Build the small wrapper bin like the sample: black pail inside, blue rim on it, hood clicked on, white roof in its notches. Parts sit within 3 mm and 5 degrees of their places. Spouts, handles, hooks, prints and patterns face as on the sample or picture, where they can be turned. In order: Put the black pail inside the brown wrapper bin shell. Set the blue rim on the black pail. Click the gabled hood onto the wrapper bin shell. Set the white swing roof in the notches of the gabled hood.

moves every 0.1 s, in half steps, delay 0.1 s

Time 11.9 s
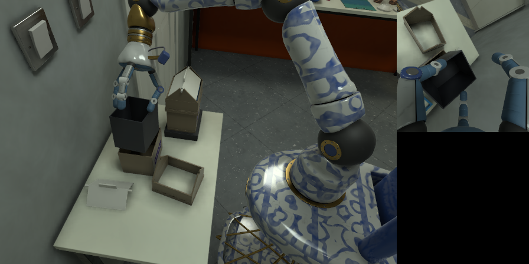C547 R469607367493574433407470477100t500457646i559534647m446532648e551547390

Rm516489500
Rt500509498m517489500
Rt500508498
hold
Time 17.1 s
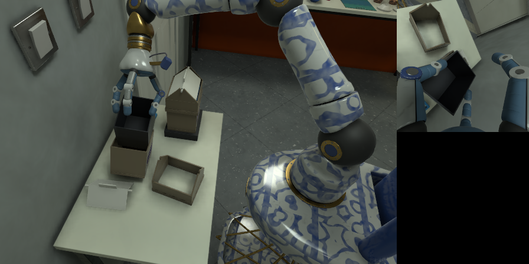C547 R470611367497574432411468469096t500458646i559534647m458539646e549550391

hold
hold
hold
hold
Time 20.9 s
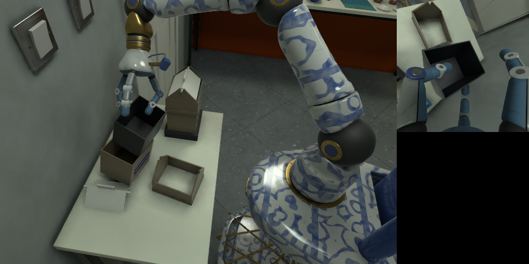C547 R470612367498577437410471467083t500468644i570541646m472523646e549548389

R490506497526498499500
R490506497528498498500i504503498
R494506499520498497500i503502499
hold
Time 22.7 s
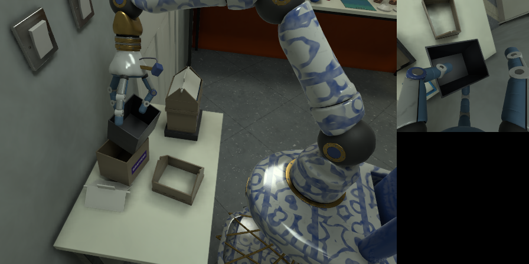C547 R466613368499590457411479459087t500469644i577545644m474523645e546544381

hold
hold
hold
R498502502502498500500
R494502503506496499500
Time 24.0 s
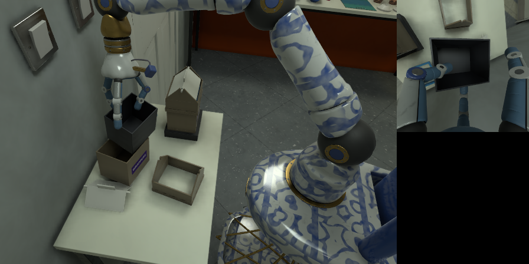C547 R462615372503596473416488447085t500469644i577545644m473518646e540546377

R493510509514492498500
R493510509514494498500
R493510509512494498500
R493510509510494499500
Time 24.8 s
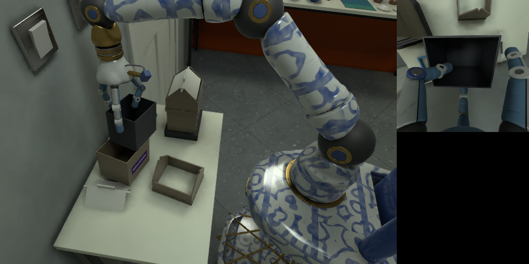C547 R459619376508599488420499439085t500469644i577545644m474517646e535549374

hold
R500488500500504500500
R500476500500508500500
R502466502500512500500
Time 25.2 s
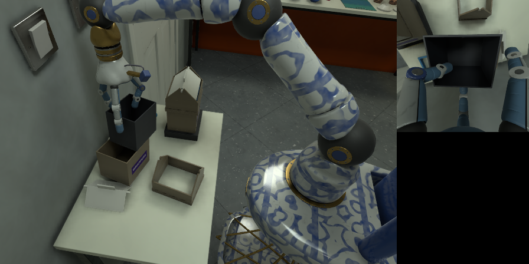C547 R459619376508599488420499440085t500469644i577545644m474517646e535549373

R502464502500514502500
R500478502
R500492500500504500500
hold
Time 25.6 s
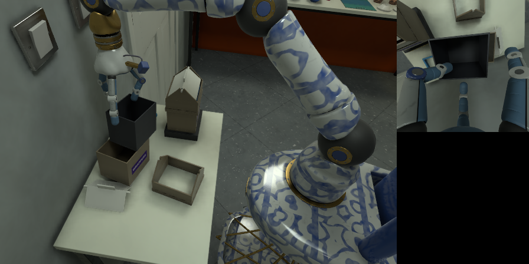C547 R460612377506599488415499447085t500469644i577545644m474517646e536547372

hold
R504498499500506500500t500481503i481488505m483507501
R508498497500514502500t500475503i471483503m478510501
R510496497500516502500t500474501i480488501m477512500
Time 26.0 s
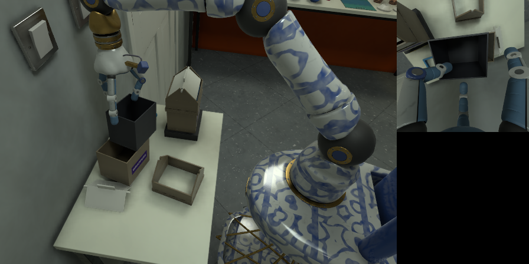C547 R460612376506599487414499449087t500465645i573542645m471519646e536547372

R510496497498516502500t500480500i497498499m481511500
R508498497498516502500t500484500i508505499m485509500
R508498497500514502500
R507496495500514500500
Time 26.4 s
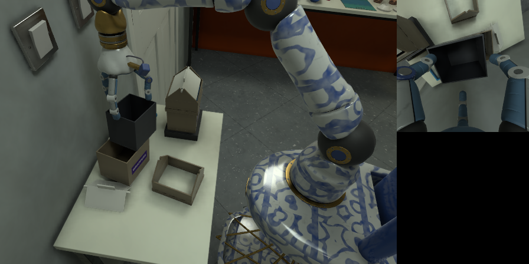C547 R461612376503599486408497460114t500435647i556533647m444532647e540543372

R508498497500514500500
R508498497500514502500i501500500
R508496497500512502500
R506498497500512502500
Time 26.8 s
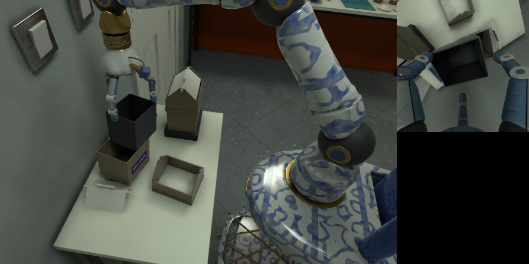C547 R463611375501599487405497470124t500430647i560535646m440535647e543540371

R506498497500512500500
R506498497500510500500
R506498497500510502500
R506498497500510502500
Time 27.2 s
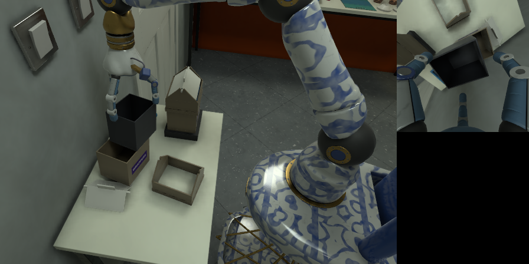C547 R464611374499599487402496478124t500430647i561535646m440535647e545538370

R504496497500508500500
R504498497500506500500
R504500499500506500500
R504498499500506502500
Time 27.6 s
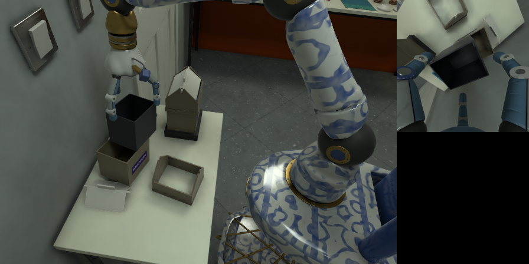C547 R465610374497599487401495484124t500430647i561535646m440535647e546537369

hold
R500498500500502500500
R500500500
hold
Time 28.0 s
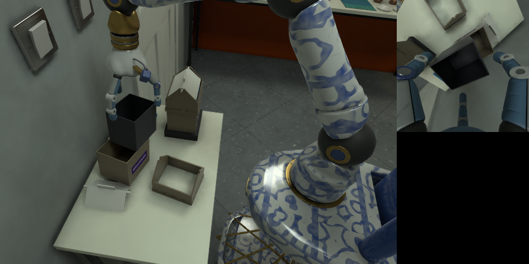C547 R466610374496599487401495488124t500430647i561535646m440535647e547536369

hold
hold
R500508498
R500514498
R500518498498500500500
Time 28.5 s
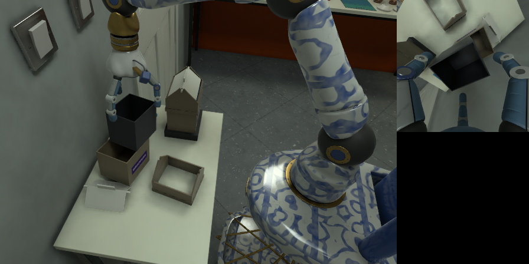C547 R465611373496599487401495488124t500430647i561535646m440535647e547536369

R500518498
R500516498
R500512498500500502500
R500508498
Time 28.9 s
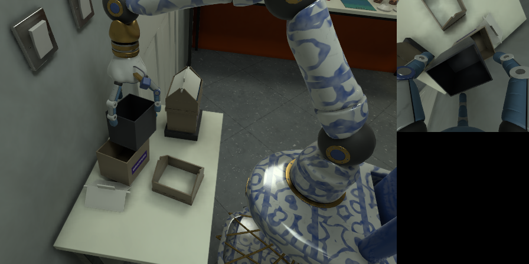C547 R465615373496599486401494488124t500430647i561535646m440535647e547537370

R500502500
hold
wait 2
Rt500503500i497498500m501499500
Rt500509500i492496500m506496500
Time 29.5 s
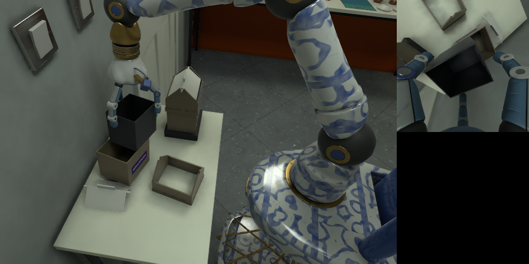C547 R465616373496599487401494488124t500430647i561535646m440535647e547537370

Rt500512500i489494500m509494500
Ri489494500m509495500
Rt500506500i489494500m510495500
Rt500504500i489494500m510495500
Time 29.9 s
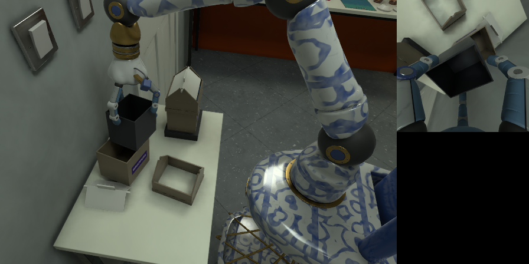C547 R465616373496599487401494488101t500441647i549528646m448530647e547537370

Rt500492500i494496501m498501500
Rt500501500i493496500m507495500
Rt500510500i486492498m516491499
Rt500521499i477487495m527485496
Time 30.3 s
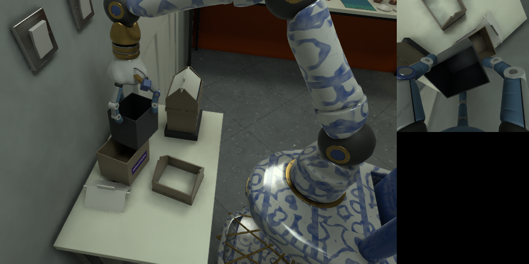C547 R465616373496599487401494488094t500439647i542524647m452528647e547537370

R500498500m524486496
R500490498m523485496
R497482492
R491482481500498500500
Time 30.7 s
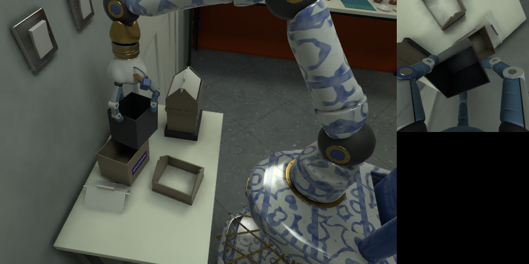C547 R465615373496599487401494488090t500441647i540523646m453528647e547536369

R486488470
R483492466500498500500
R483494464
R486496472500498500500
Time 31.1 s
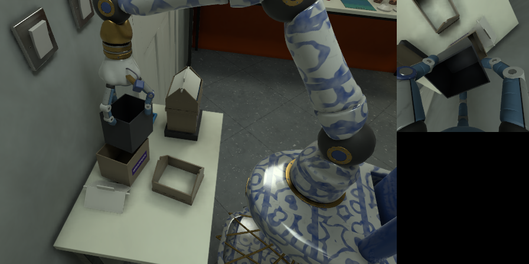C547 R462612366496599487401494486090t500441647i540523646m453528647e545537367

R489498481
R495498491
hold
hold
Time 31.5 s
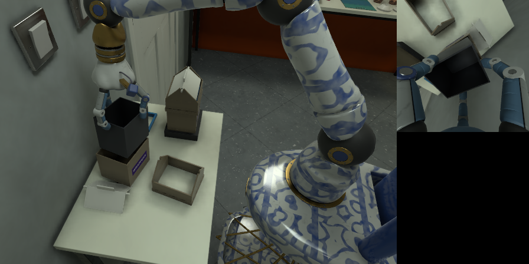C547 R460612362496599487401494486090t500441647i540523646m453528647e543538366

hold
Ri479489495m522484496
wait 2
R497504494502498500500
R494508489504496499500
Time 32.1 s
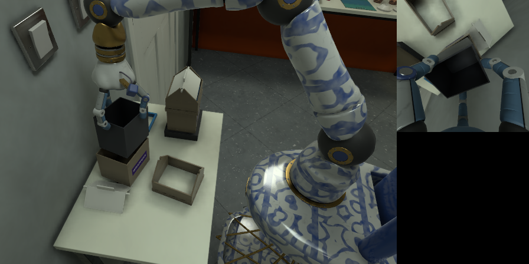C547 R460612363496599486401494486090t500441647i540523646m453527647e543538366

R494508485504494499500
R494506487504494499500
hold
hold
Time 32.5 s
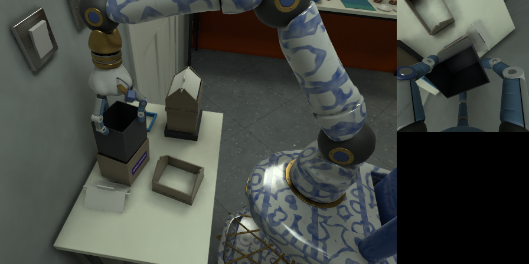C547 R459614360497599489402495482090t500441647i540523646m453527647e541538364

hold
hold
R500502498
R500504498
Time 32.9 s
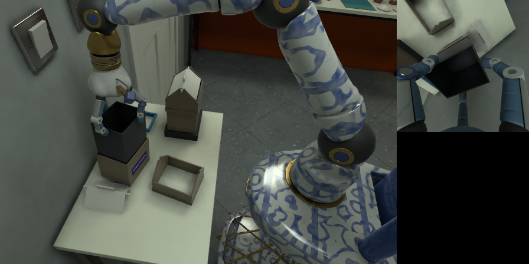C547 R459614360497599489402495481090t500441647i540523646m453527647e541539364

R500508500
R500510500
R500512498
R500512498
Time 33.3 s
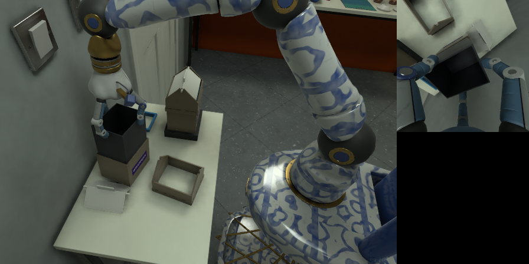C547 R458616360497599489402495481090t500441647i540523646m453527647e541539364

hold
hold
hold
R500518498
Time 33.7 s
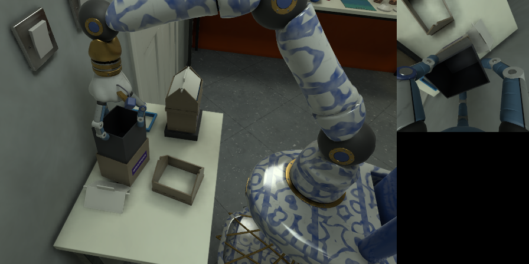C547 R458617359497599489402495481090t500441647i540523646m453527647e540539364

R499540496e493510511
R497558494
R497566496
R499558494
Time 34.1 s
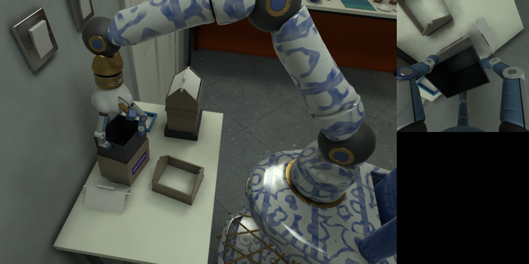C547 R458627358497599489402495481090t500441647i540523646m453527647e539541366

R499544496
R500530498
R500518498
R500508498
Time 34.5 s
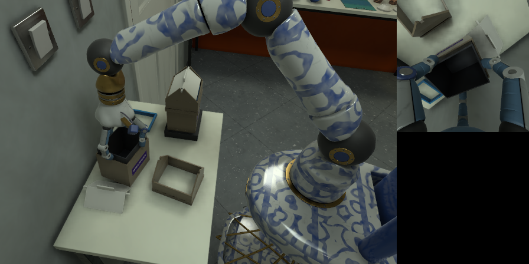C547 R458636358497599489402495481090t500441647i540523646m453527647e536544367

hold
hold
R502502500502498500500
R504504499504496497500i480489496m522483496
R506506499508496497500
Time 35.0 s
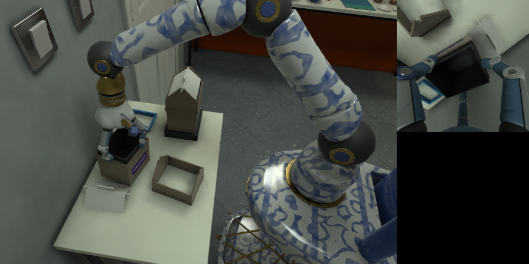C547 R458636358497599490402495481090t500441647i540523646m453527647e536544366

R510508503509496495500
R517510508509494495500
R520512513509492495500i483486496m523483496
R525510521507492495500
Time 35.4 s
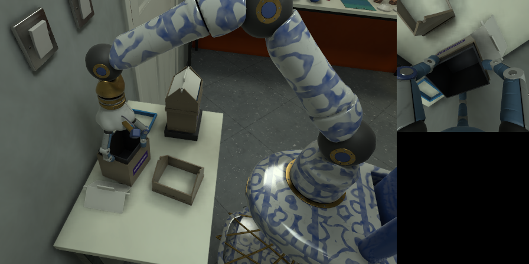C547 R459637358498600495403497477091t500443647i538526646m451528647e536544365

R525504525506494497500
R524504527504494497500i479485495m520480496
R519502524502494498500
R515502518
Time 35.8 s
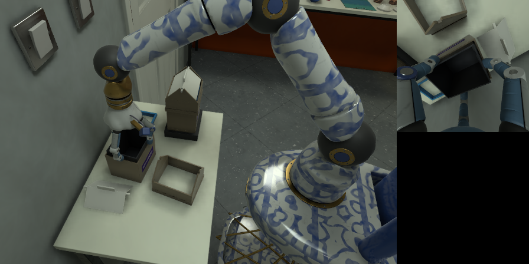C547 R464638361500600497404499472091t500443647i541525646m454530646e538542365

R512502517502498498500i479487496m520479496
hold
hold
Ri478486495
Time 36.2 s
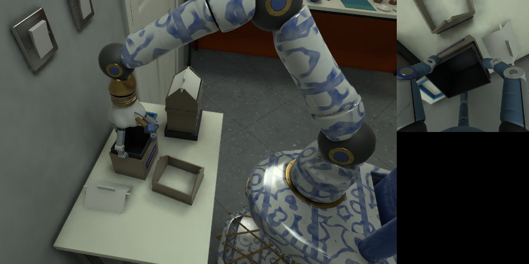C547 R465638363500600497405499469091t500443647i541525646m454530646e539541366

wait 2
R503502504
R500502500
R499500496
R499500496
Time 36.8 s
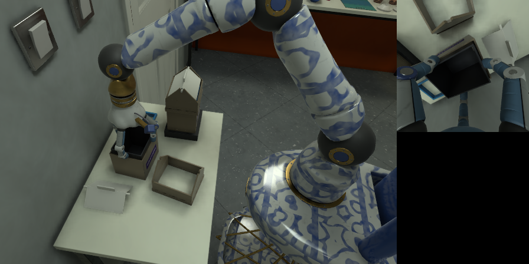C547 R465638362500600498405499469090t500443647i541524646m454529646e539541366

Ri480488495
hold
hold
Rt500509500i490494499m511491499
R500498500t500501500i500500501m501500500
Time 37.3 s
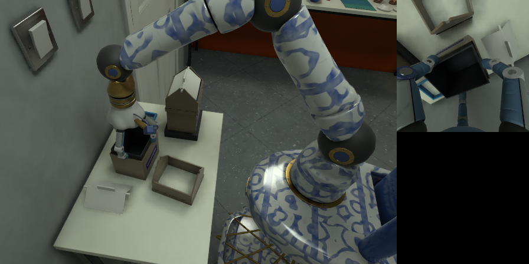C547 R465638362501600498405500469090t500441647i539523646m452527646e539541365

R500496500t500499500i501500500m499501500
Rt500499500i501501500m499501500
Rt500498500i501501499m499500500
Rt500498500i502501500m498501500
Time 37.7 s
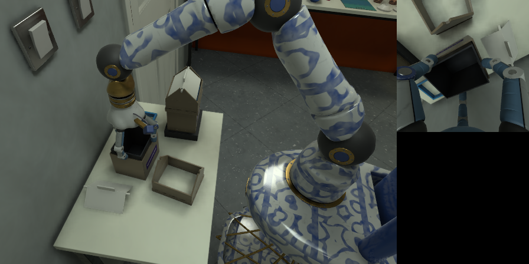C547 R465638362501600498405500469095t500439646i541524647m450529646e539541365

Rt500493500i511506500m493504500
Rt500489500i518510500m489506500
Ri517509500m490506500
Rt500496500m495503500
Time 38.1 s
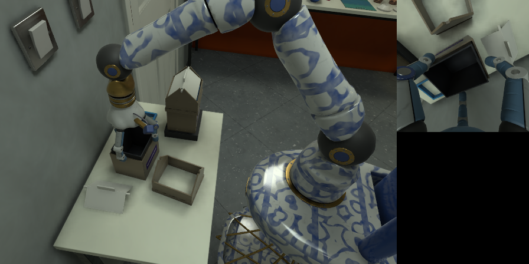C547 R465637362501600498405500469112t500432647i551530647m444532647e539541365

Rt500501500
hold
hold
R502484500t500503500m501500500
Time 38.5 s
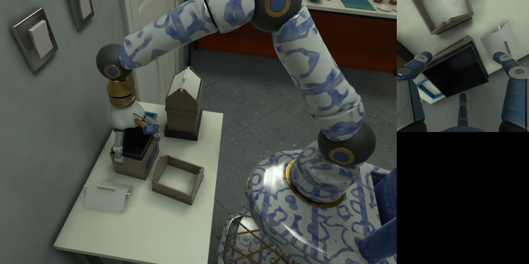C547 R465637362501600498405500469125t500429647i561535647m439535647e539541365

R501470504500502500500t500507501i495497501m506497501
R494462519500506500500t500502500i499499500m502499500
R485462538500510500500t500504500i495497501m506497501
R478468565500516500500t500510500i487492501m513492501
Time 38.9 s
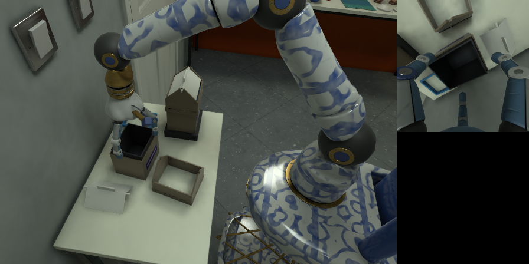C547 R464631364501600498404500472118t500434647i558534647m442533647e540540365

R475478586502522500500t500498499i501500499m498501499
R478500596502526500500t500495500
R483524597502528500500m492505499
R490546592502528500500t500497500
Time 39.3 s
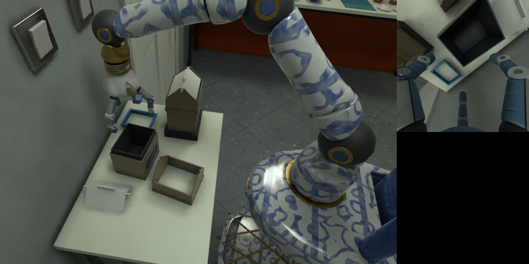C547 R459629383501600499401501489116t500433647i557533647m443533647e537544370

R499560583502528500500
R506570576502526502500i501501500
R509574567502524502500
R511570551502520500500
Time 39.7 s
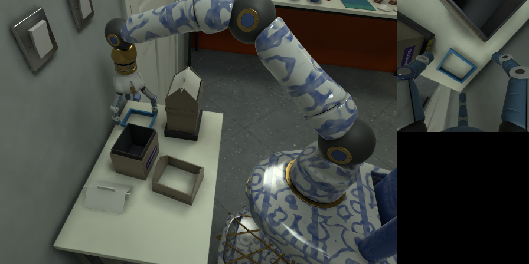C547 R460642400501600499400501509120t500432647i559534647m441534647e533553377

R511560539502516500500
R507542525500512502500e501520520
R504528514
hold
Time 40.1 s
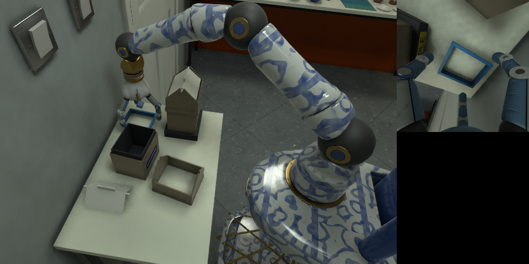C547 R462654408501600499402501520121t500432647i559534647m441534647e532560382

R500504500
hold
hold
hold
R500508498
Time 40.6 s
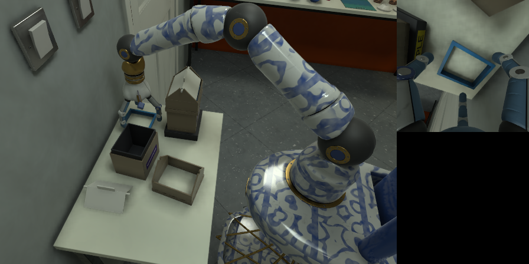C547 R462655408500600499402500520121t500432647i559534647m441534647e532561383

R500518498
R502520500
R502516500
R500514500502502500500
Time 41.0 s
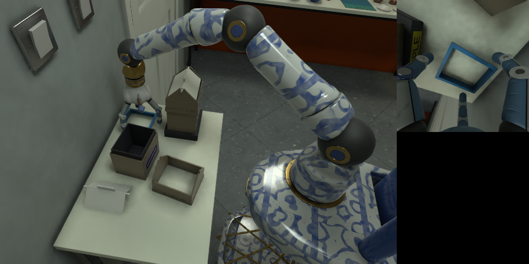C547 R462659408500600499402501520121t500432647i559534647m441534647e531562383

R500514500
hold
hold
hold
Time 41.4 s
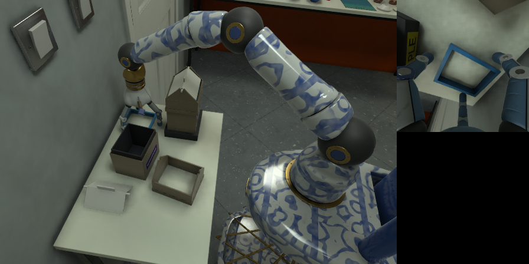C547 R462661408501600500402501521121t500432647i559534647m441534647e531563383

hold
R500500500t500506500i495497500m505497500
Rt500512500i490494500m510494500
Rt500511500i489494500m510494500
Rt500507500i489494500m510494500
Rt500504500i489494500m510494500
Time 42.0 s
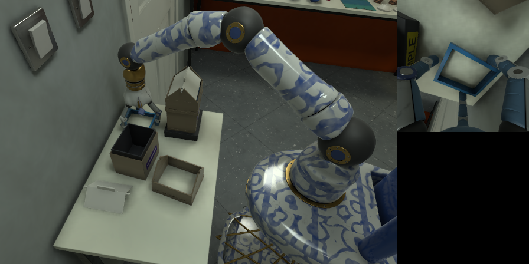C547 R462661408501600500402500521099t500443647i550529647m450529647e531563383

Rt500504500i500501500m500501500
Rt500499500i499501500m501501500
Rt500497500i494498500m507498500
Rt500501500i488494500m512494500
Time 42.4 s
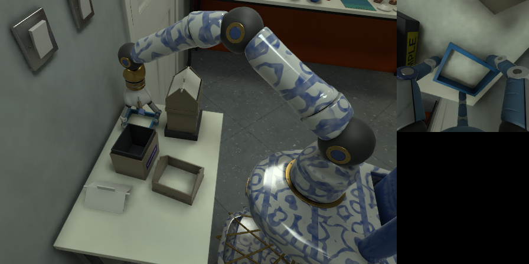C547 R462661408501600500402501521098t500444647i550528647m450528647e531563383

Rt500505500i485492499m515493499
hold
Ri486495499
R500490500500496500500
R500474500500492500500
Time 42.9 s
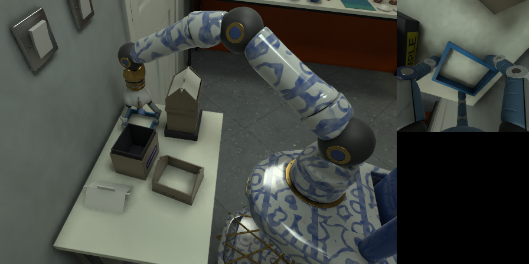C547 R462661408501600500402501521095t500444647i549525646m451525646e531563383

R500456500500486500500
R500442498500476500500
R501436494498468500500
R503436492498464500500
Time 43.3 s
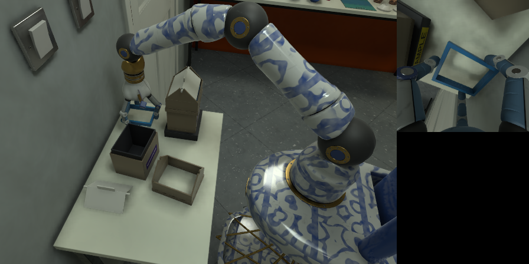C547 R462652408500600500400500510095t500444647i549525646m451525646e533559383

R502440488500462498500i486496499
R502444486500464498500
R502450482500464500500
R503452479500464500500
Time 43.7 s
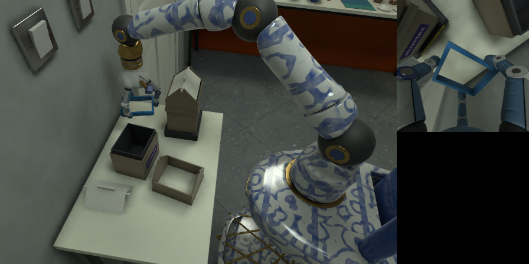C547 R462639405501600500402501482095t500444647i549525646m451525646e536554381

R504456471500464500500
R504458467500464500500
R503462465500464500500
R503468461498464500500
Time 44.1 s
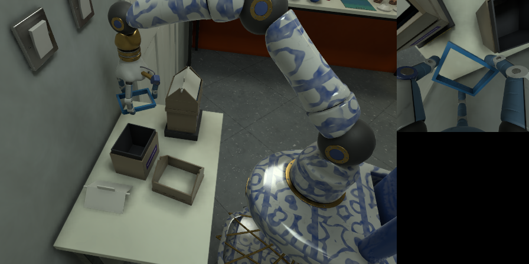C547 R463630400500600500410500456095t500444647i549525646m451525646e539549379

R504472457498464498500i485497499
R506478455500464498500
R506482453500464500500
R505488449500464500500e511486494
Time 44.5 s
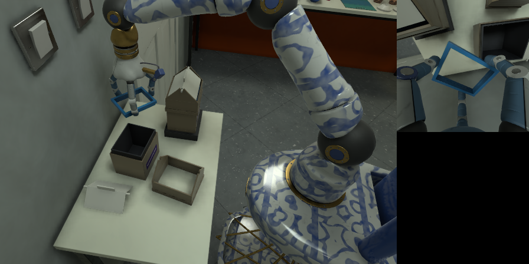C547 R464624391501600500425501433095t500444647i549526646m451525646e541544376

R505494447500464500500
R507502445498464500500
R507510445498464500500i486496499m514496499
R509518446498464500500
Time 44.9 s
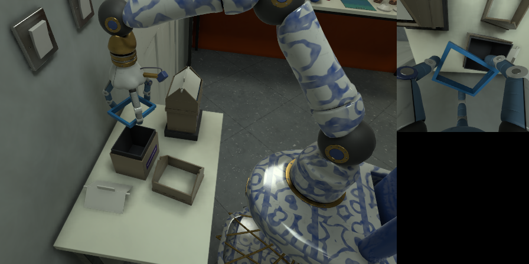C547 R465622379501600500446500416095t500444647i548526646m451525646e544541374

R507524449500468500500
R507530459500472500500
R504528471498478500500
R504524485498486500500
